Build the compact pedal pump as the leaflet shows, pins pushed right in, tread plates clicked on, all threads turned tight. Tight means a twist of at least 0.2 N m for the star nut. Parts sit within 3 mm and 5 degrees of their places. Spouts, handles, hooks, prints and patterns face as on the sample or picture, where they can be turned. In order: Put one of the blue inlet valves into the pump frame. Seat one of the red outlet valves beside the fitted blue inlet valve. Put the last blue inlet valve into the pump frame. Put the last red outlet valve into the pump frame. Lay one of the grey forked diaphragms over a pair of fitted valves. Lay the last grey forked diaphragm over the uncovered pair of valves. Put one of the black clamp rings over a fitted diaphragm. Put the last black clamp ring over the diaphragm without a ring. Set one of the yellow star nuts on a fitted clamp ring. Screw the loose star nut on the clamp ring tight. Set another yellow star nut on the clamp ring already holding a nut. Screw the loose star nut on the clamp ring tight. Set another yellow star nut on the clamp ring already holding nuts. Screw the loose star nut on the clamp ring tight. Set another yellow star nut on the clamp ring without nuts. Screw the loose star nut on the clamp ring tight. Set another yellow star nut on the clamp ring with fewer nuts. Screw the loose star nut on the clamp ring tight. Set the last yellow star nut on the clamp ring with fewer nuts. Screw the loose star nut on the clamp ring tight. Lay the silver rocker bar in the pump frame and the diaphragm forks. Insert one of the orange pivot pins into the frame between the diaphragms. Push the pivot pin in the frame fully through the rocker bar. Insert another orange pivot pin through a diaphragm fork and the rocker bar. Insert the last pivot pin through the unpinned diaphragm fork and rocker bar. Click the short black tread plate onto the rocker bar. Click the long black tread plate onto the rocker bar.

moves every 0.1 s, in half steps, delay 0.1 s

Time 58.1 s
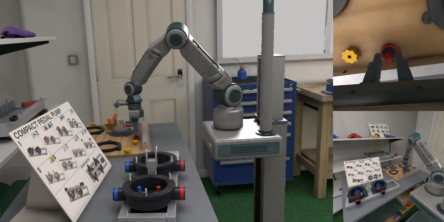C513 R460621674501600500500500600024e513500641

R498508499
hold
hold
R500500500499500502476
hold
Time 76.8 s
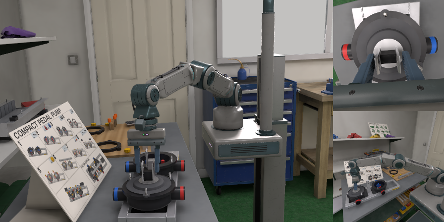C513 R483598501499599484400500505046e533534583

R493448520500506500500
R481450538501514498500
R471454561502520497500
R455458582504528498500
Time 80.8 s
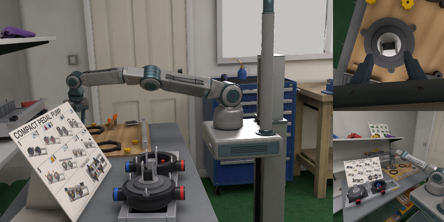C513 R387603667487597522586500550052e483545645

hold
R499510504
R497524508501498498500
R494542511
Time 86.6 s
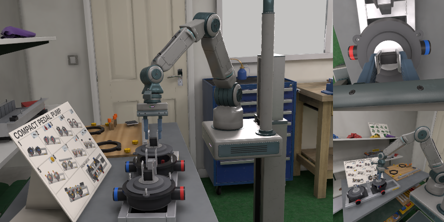C513 R486591557499597475400500505036e544489621

R505514504
R504518505
R500518503
R500522500
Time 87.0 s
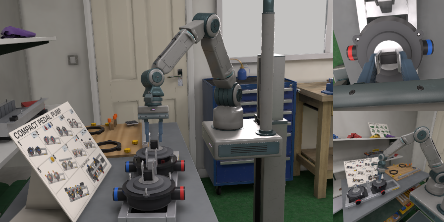C513 R486595557499597474400500505036e543490621

R500526500
R502522501
R500516503
hold
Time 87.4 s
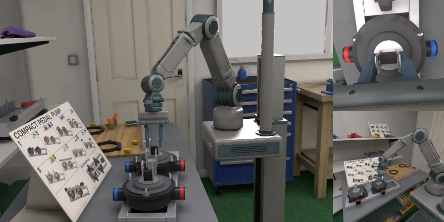C513 R486599557499597475400500505036e541492619

R500504500
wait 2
R500502500
R500502500498500499510
hold
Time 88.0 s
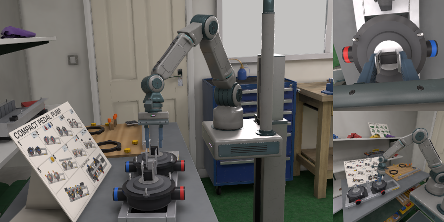C513 R486599557499597474400500505036e541492619

hold
hold
hold
hold
R501482506
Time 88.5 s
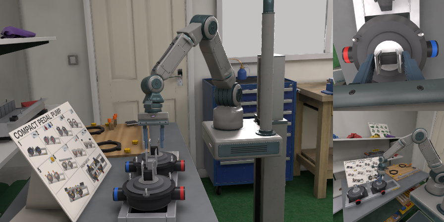C513 R486600557499597474400501505046e541492619

R500466510
R498452516
R493452522502502501500
R477460540
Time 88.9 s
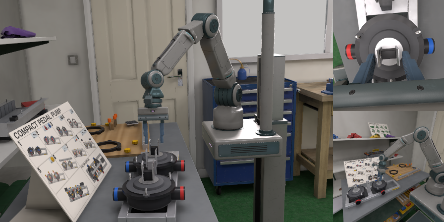C513 R486593559499597474400501505046e544488624

R461474558504500501500
R442490576506500499500
R431500583507502498497e476504512
R425508589508502499500
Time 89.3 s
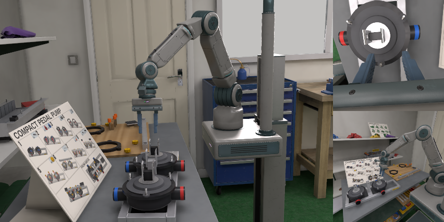C513 R477588572499597477400500506045e541488628

R424512590508502499496
R424516590508502499500
R425518589507502500497
R423520587507502500500
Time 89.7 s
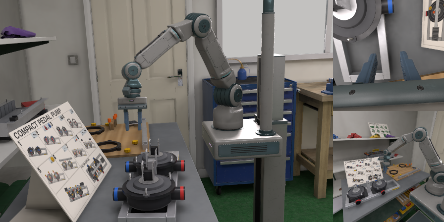C513 R462591590500598482400501507036e532491630

R425520589508502499497
R425522589510502500500
R426524587510502500500
R426526584507502500500e445538506
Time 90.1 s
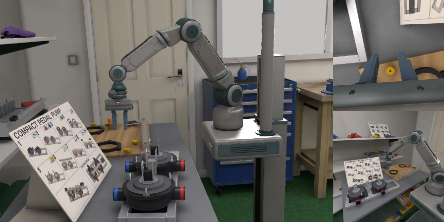C513 R446595608500599488400501509033e521497632

R424528586507502500500
R424528586509502502500
R424528586508502499500
R424530586508502499500
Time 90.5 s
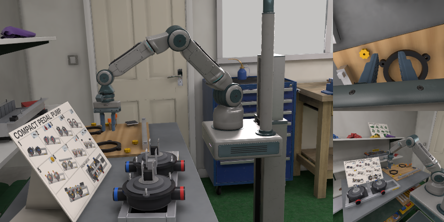C513 R431601626500600494400500510033e509506635

R426532584507502500500
R433530577506502502500
R442528566504502501500
R458524548504502501500
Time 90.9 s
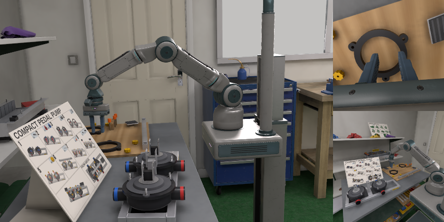C513 R416607642500600498401500511033e497517641

R471520531
R488510516
hold
hold
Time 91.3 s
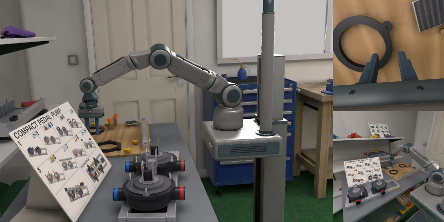C513 R411610648500600500401500512033e494521643

hold
hold
R500512500
R500526500
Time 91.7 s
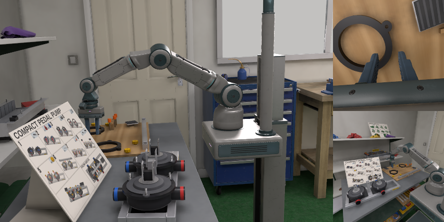C513 R411610648500600500401500512033e494521643

R500546500
R498554499e486526492
R500552500
R500542500501498498500
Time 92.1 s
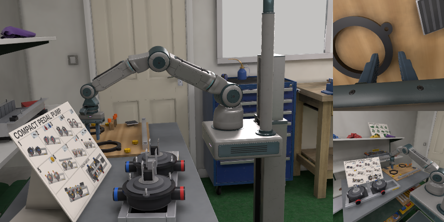C513 R411620648500600500401500512033e491526642

R500528500
R500516500500500500500
R500506500
hold
